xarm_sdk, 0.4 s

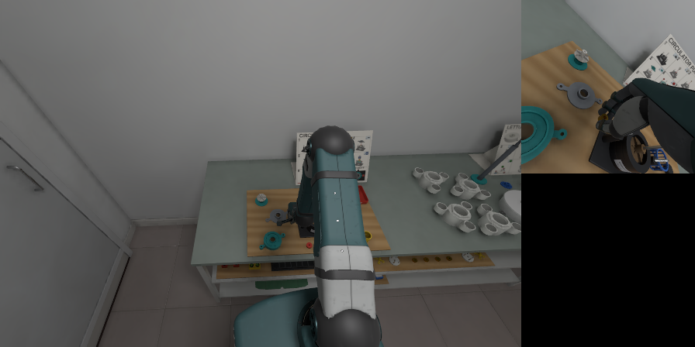R 516 -78 860, -1 0 -100, 98 -20 0, 6, tips 16 35 124, 24 57 126, 6 55 125. Camera 19 158 1739, 67 -12 -73, -18 -98 0
arm.set_servo_cartesian([516.5, -78.3, 860.2, -179.7, 0.2, 78.7])
arm.set_gripper_position(55)
arm.move_thumb(15.5, 35.0, 124.3)
arm.move_index(23.7, 57.2, 125.6)
arm.move_middle(6.3, 55.4, 125.0)

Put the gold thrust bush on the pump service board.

arm.set_servo_cartesian([516.6, -77.6, 827.1, -179.9, 0.3, 78.7])
arm.set_gripper_position(0)
arm.move_thumb(16.2, 42.4, 122.2)
arm.move_index(22.9, 53.7, 124.4)
arm.move_middle(6.3, 53.1, 123.8)
